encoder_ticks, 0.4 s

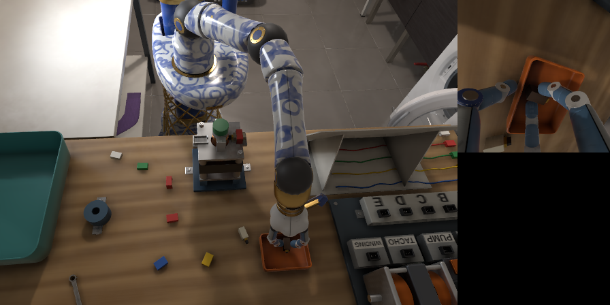R joints -30 66 -52 55 56 63 4, 732 116 29, 26 8 -96, 92 -33 22, 29, tips 0 -34 147, 17 6 149, -15 5 149. Torso joints 446. Camera 891 -121 789, -50 17 -85, 24 97 6
1705,2800,1453,2678,2690,2766,2096,29,0,-34,147,17,6,149,-15,5,149,446

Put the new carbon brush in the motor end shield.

1705,2801,1453,2677,2690,2766,2096,42,0,-32,147,24,13,147,-24,13,147,446
